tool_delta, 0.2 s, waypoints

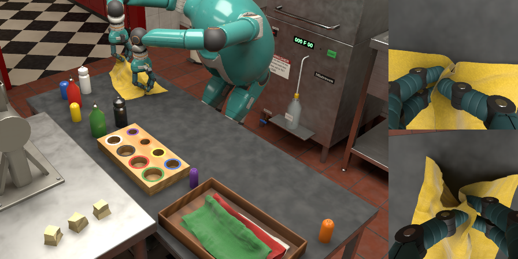R -326 817 1710, 0 100 0, 78 0 62, 0, tips 0 8 141, 12 19 146, -12 23 145. L -214 875 1552, 0 100 0, -87 0 -50, 0, tips 0 -8 138, 12 -17 145, -12 -16 145. Base. Camera 902, 0 57 82, 100 0 0

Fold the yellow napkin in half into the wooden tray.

R500497487500500500500t500517487i500476490m500487496 L501500479500500496500t500487492i500519492m500520491 B500500500
